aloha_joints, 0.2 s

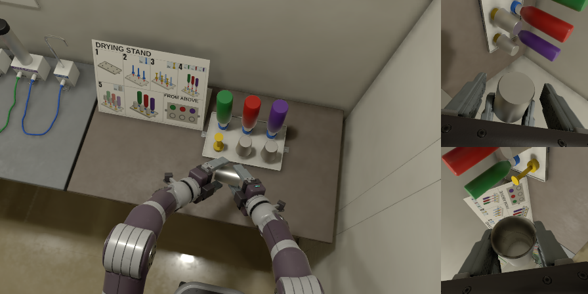R joints -14 -8 64 90 138 32 140, 510 8 1069, 68 54 -50, -62 6 -78, 56. L joints -2 6 38 109 124 37 136, 512 58 1072, 64 -53 -55, 61 -8 79, 80. Torso joints 749. Base. Camera 154 9 2193, 37 5 -93, 19 -98 2
[-0.041, 0.105, 0.659, 1.897, 2.157, 0.647, 2.379, 0.85, -0.252, -0.135, 1.122, 1.579, 2.413, 0.561, 2.448, 0.60, 0.749, 0.000, 0.000, 0.000]

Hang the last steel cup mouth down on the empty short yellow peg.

[-0.041, 0.107, 0.658, 1.895, 2.157, 0.647, 2.380, 0.85, -0.251, -0.133, 1.121, 1.578, 2.412, 0.561, 2.449, 0.50, 0.749, 0.000, 0.000, 0.000]
